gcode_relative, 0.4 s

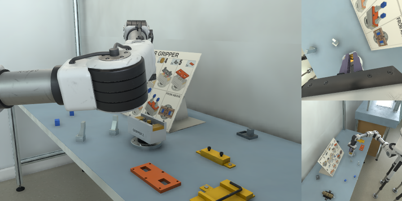R 723 215 925, 10 28 -95, 99 8 12, 11. Base. Camera 433 -623 1141, 36 90 -24, 93 -37 0

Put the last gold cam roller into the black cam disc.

G91 G1 X3.9 Y-39.9 Z-14.9 A4.2 B5.5 C7.1 S0.4
